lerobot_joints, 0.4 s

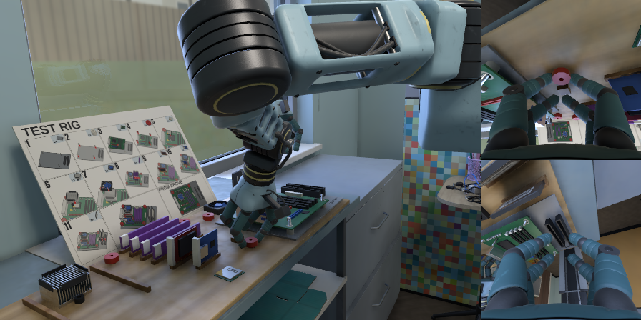R joints 97 30 -106 73 -60 90 -28, 490 -141 134, -35 14 -93, -38 -92 0, 23, tips 19 -20 131, 19 19 131, -19 19 131, -19 -19 131. L joints 94 64 -121 132 -129 55 150, 409 189 31, 35 -13 -93, 35 94 0, 21, tips 18 19 131, 19 -18 131, -19 -10 128, -19 9 128. Torso joints 675. Base. Camera -4 783 342, 56 -80 -22, -82 -56 -5
{"right_j1.pos": 97.4, "right_j2.pos": 30.0, "right_j3.pos": -106.3, "right_j4.pos": 73.0, "right_j5.pos": -60.5, "right_j6.pos": 90.0, "right_j7.pos": -28.0, "right_grip.pos": 21, "right_thumb_x.pos": 18.6, "right_thumb_y.pos": -19.8, "right_thumb_z.pos": 131.0, "right_index_x.pos": 18.6, "right_index_y.pos": 19.4, "right_index_z.pos": 130.9, "right_middle_x.pos": -18.6, "right_middle_y.pos": 18.9, "right_middle_z.pos": 130.7, "right_ring_x.pos": -18.6, "right_ring_y.pos": -18.9, "right_ring_z.pos": 130.9, "left_j1.pos": 93.8, "left_j2.pos": 64.2, "left_j3.pos": -121.4, "left_j4.pos": 131.7, "left_j5.pos": -128.5, "left_j6.pos": 55.4, "left_j7.pos": 149.6, "left_grip.pos": 19, "left_thumb_x.pos": 18.5, "left_thumb_y.pos": 18.8, "left_thumb_z.pos": 130.5, "left_index_x.pos": 18.6, "left_index_y.pos": -18.2, "left_index_z.pos": 130.8, "left_middle_x.pos": -18.6, "left_middle_y.pos": -9.9, "left_middle_z.pos": 127.9, "left_ring_x.pos": -18.6, "left_ring_y.pos": 9.1, "left_ring_z.pos": 127.8, "t1.pos": 674.6, "forward.pos": 0.0, "left.pos": 0.0, "turn_left.pos": 0.0}

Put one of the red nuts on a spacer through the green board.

{"right_j1.pos": 97.4, "right_j2.pos": 30.0, "right_j3.pos": -106.3, "right_j4.pos": 73.0, "right_j5.pos": -60.5, "right_j6.pos": 90.0, "right_j7.pos": -28.0, "right_grip.pos": 21, "right_thumb_x.pos": 18.6, "right_thumb_y.pos": -19.9, "right_thumb_z.pos": 130.9, "right_index_x.pos": 18.6, "right_index_y.pos": 19.2, "right_index_z.pos": 131.0, "right_middle_x.pos": -18.6, "right_middle_y.pos": 19.2, "right_middle_z.pos": 130.3, "right_ring_x.pos": -18.6, "right_ring_y.pos": -18.4, "right_ring_z.pos": 130.4, "left_j1.pos": 94.8, "left_j2.pos": 64.8, "left_j3.pos": -120.9, "left_j4.pos": 132.5, "left_j5.pos": -127.2, "left_j6.pos": 56.2, "left_j7.pos": 148.9, "left_grip.pos": 5, "left_thumb_x.pos": 18.5, "left_thumb_y.pos": 12.1, "left_thumb_z.pos": 128.4, "left_index_x.pos": 18.6, "left_index_y.pos": -8.0, "left_index_z.pos": 127.6, "left_middle_x.pos": -18.6, "left_middle_y.pos": -8.4, "left_middle_z.pos": 128.0, "left_ring_x.pos": -18.6, "left_ring_y.pos": 7.2, "left_ring_z.pos": 127.7, "t1.pos": 674.6, "forward.pos": -0.1, "left.pos": -0.1, "turn_left.pos": 0.0}
